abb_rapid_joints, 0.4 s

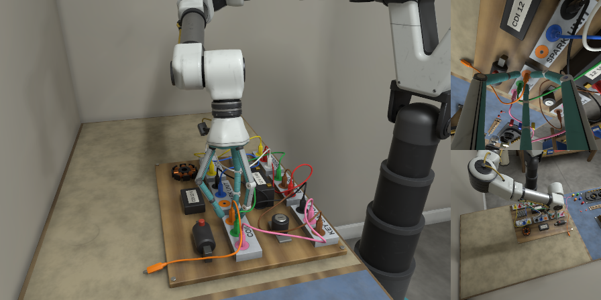R joints 86 47 -111 105 -97 54 79, 466 -103 40, 9 22 -97, -94 34 0, 26, tips 0 -20 198, 15 9 199, -18 10 199. Torso joints 466. Base. Camera 785 384 474, -48 -76 -44, -85 53 0
MoveAbsJ [86.2,47.1,-111.0,104.7,-97.0,54.2,78.8], vmax, fine, tool0;
g_MoveTo 26.2;
Set_thumb [0.0,-20.3,197.9];
Set_index [15.2,9.4,198.7];
Set_middle [-17.5,10.3,198.7];
Set_torso [465.9];
Set_base [0.0,0.0,0.0];

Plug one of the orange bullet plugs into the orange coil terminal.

MoveAbsJ [89.0,46.7,-111.8,105.5,-95.0,56.0,79.3], vmax, fine, tool0;
g_MoveTo 28.9;
Set_thumb [0.0,-22.3,199.4];
Set_index [15.1,9.3,199.8];
Set_middle [-19.2,11.7,199.3];
Set_torso [463.4];
Set_base [-0.3,0.0,0.0];
